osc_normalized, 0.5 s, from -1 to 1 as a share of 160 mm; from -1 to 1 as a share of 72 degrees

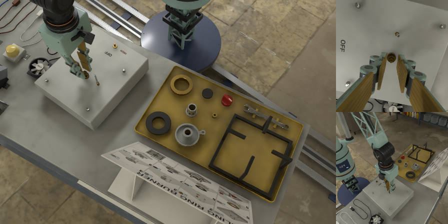R 739 118 915, -1 0 -100, 99 15 -1, 24. Camera 1026 701 1833, -34 -26 -90, -64 77 2

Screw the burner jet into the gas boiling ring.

[-0.018, 0.001, -0.045, -0.001, -0.002, 0.010, 0.73]
